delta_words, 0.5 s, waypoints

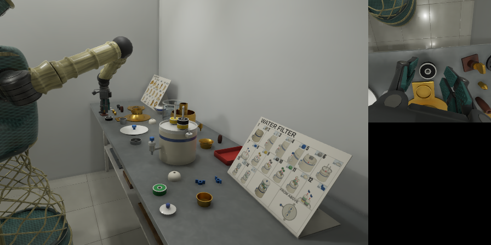R -566 474 1720, 0 100 -1, -11 1 99, 63. Base. Camera 557, 1 31 95, 100 -4 0

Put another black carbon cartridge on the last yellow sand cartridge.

R left 2 down 8 tipaway 0 B500500500
